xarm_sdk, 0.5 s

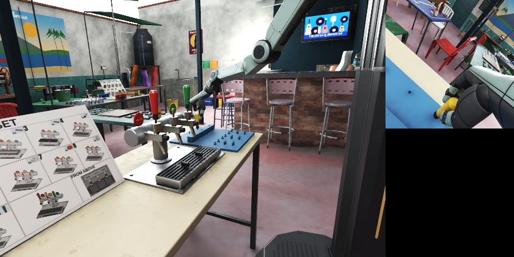R 660 -323 871, 0 0 -100, 100 -5 0, 17, tips 20 37 148, 30 72 150, 8 75 149, -13 50 70. Base. Camera 261 948 1149, 31 -92 -25, -95 -31 -4
arm.set_servo_cartesian([660.1, -323.0, 870.5, 179.8, 0.0, 87.0])
arm.set_gripper_position(126)
arm.move_thumb(19.7, 37.3, 148.2)
arm.move_index(30.5, 71.7, 149.9)
arm.move_middle(8.4, 75.2, 149.4)
arm.move_ring(-13.2, 49.7, 70.1)
base.move(0.0, 0.0, 0.0)

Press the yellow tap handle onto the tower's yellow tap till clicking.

arm.set_servo_cartesian([653.9, -269.0, 923.8, 179.9, 0.0, 87.1])
arm.set_gripper_position(10)
arm.move_thumb(21.6, 57.3, 141.7)
arm.move_index(29.0, 61.1, 145.9)
arm.move_middle(7.4, 64.2, 145.4)
arm.move_ring(-14.3, 51.4, 67.5)
